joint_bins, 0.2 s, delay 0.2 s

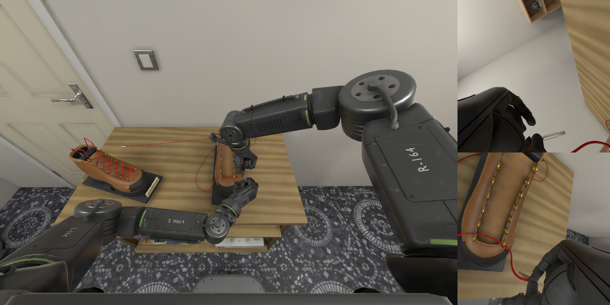R joints 99 12 -122 89 98 -76 103, 458 -43 202, -56 8 -82, 66 -55 -50, 0, tips 15 34 90, 16 42 91, 6 38 54, -8 35 48, -18 34 44. L joints 42 26 -99 111 -51 -58 22, 444 -56 185, 98 4 -21, -7 99 -14, 6, tips 14 -26 90, 15 -53 92, 5 -37 62, -9 -33 56, -18 -33 50. Torso joints 849. Base. Head 0 50. Camera 131 0 715, 64 0 -77, 0 -100 0

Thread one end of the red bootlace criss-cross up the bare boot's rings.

128 128 128 128 128 128 128 0 128 128 128 128 128 128 128 128 128 128 128 128 128 128 128 128 128 128 128 128 128 128 20 128 128 128 128 128 128 128 128 128 128 128 128 128 128 128 128 128 128 128 128 128
